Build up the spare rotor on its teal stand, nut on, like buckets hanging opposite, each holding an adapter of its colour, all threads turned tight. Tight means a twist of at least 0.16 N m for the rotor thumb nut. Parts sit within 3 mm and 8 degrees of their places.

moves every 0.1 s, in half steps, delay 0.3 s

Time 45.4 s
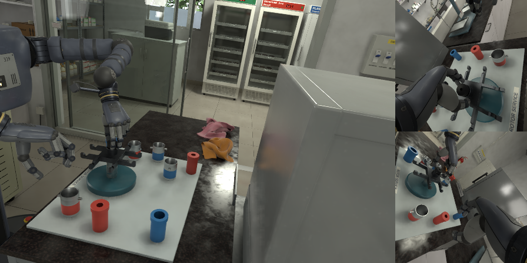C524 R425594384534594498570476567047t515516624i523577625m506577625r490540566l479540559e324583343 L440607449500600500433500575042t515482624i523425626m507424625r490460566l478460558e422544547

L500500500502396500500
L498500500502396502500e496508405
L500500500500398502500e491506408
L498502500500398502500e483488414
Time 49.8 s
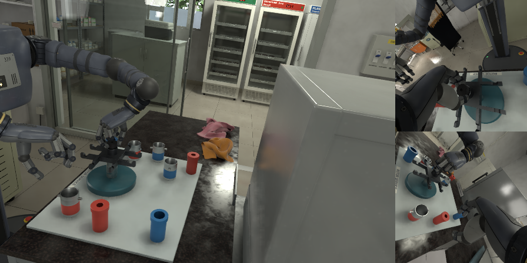C524 R425594384534594498570476567047t515516624i523577625m506577625r490540566l479540559e324583343 L440608449499600500590501544024t515473624i524434626m505434625r490458556l478458551e424561522

L498500502500470498500t501501499i500496500m499497500
L500500502502448500500t501502499i500496500m500496500
L500500502502424500500t501507499i500492500m501491500r500501502l500501501e497496580
L500500502500408498500i500495500m501494500r500501506l501502505
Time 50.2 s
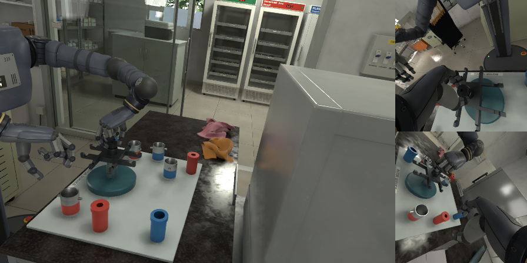C524 R425594383534594498570476567047t515516624i523577625m506577625r490540566l479540559e324583343 L440607449500600500587500548029t515477625i524432626m504433625r490458556l478458551e424562524

L500498502498406498500t500503500m501496500r500501505l500501503
L500498500498410500500l501501505e491458566
L500500500498416500500m501500501r500500502l500501504
L498500500500422500500t500499501r500500502
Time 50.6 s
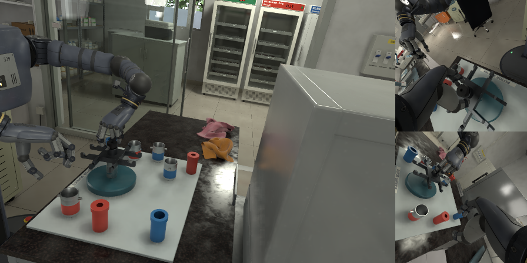C524 R425594383534594498570476567047t515516624i523577625m506577625r490540566l479540559e324583343 L440608449500600501550499586042t515482624i524425626m505426625r490459558l478459553e423561539

L498500498500426500500m501500500r500500502l500501502
L500498498500428500500r500500502e497448496
L500498500498428500500r500500502l501500501
L500498500500428500500r500500502
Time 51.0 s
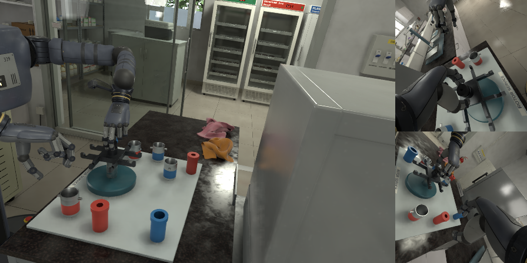C524 R425594383534594498570476567047t515516624i523577625m506577625r490540566l479540559e324583343 L440608449500600501488499599042t515483624i524425626m506425626r490460563l478461558e422552550

L500500500500418502500
L502500500500406500500e510492439
L502500500500400500500
L500498498500398500500e507496410
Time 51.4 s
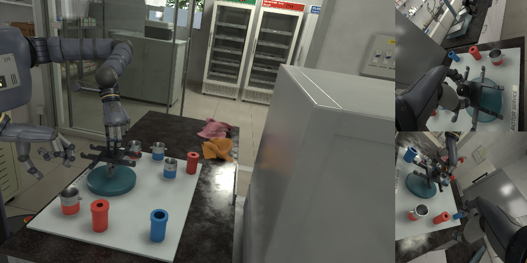C524 R425594384534594498570476567047t515516624i523577625m506577625r490540566l479540559e324583343 L440607449500600501438500579042t515482625i524425626m506425625r490460565l479461559e422544548

L500500498502398500500
L500500500502398500500e498508403
L498502500500398502500
L498502500500396502500e485494411
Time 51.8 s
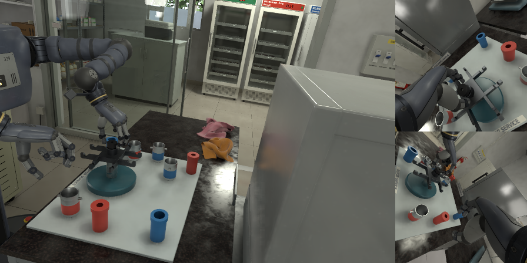C524 R425594384534594498570476567047t515516624i523577625m506577625r490540566l479540559e324583343 L440607449499600499401500517042t515482625i524425626m506425625r490460566l479461559e424543533

L498500500502396502500e479482414
L500496500502402500500
L498500500502438500500
L498502502500478502500
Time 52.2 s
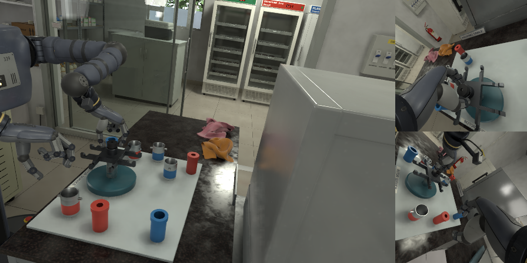C524 R425594384534594498570476567047t515516624i523577625m506577625r490540566l479540559e324583343 L440608449500600499418499442042t515482625i524425626m506425625r490460566l479461559e422544513

L500500502
hold
Lt500496500i500504500m500503500
L500500498500502500500t500487500i500512500m500512500
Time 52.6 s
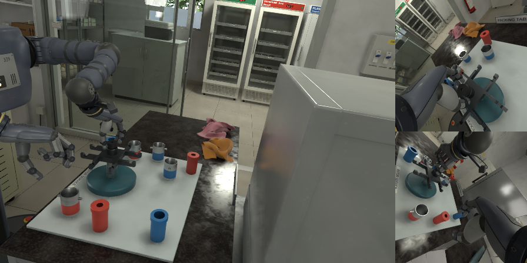C524 R425594383534594498570476567047t515516624i523577625m506577625r490540566l479540559e324583343 L440607449500600500454500411042t515482625i524425626m507425625r490460566l479461559e420546504

L500500500500504500500t500487500i500513500m500512500
L500500502500510498500t500488500i500512500m500512500e500488502
L500500500500514500500t501486495i499508497m499505497r500500499l500500499e498478502
L500500498500530500500t503469488i497514494m499511494r500500497l500500498e498466512
